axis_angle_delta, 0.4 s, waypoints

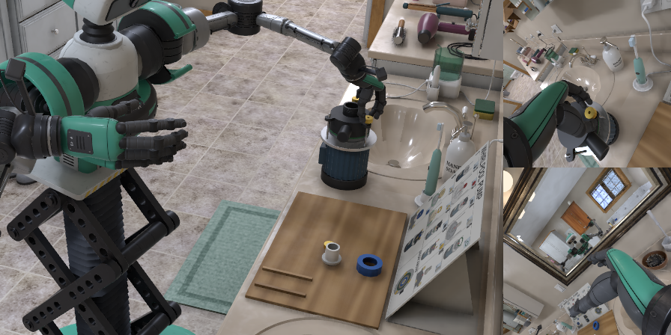R 426 -334 586, 31 95 -4, 95 -31 7, 96, tips 15 -12 123, 21 106 124, 4 106 125, -13 107 122, -28 104 102. L 463 539 232, 1 -1 -100, -31 -95 1, 31, tips 15 -24 124, 24 -70 125, 6 -70 125, -10 -41 66, -22 -40 59. Base. Camera 1015 -1106 1077, -41 75 -51, 87 50 4

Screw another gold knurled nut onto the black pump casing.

right position: 0.0 0.0 -0.1; rotation: 0.19 0.94 0.27 0.1
left position: 0.3 -0.1 -0.1; rotation: 0.01 0.02 1.00 53.5; gripper: 3.1; thumb: 0.0 0.0 0.0; index: 0.0 0.0 0.0; ring: 0.0 0.1 0.0; little: 0.1 0.1 0.0
base: 0.0 0.0 0.0
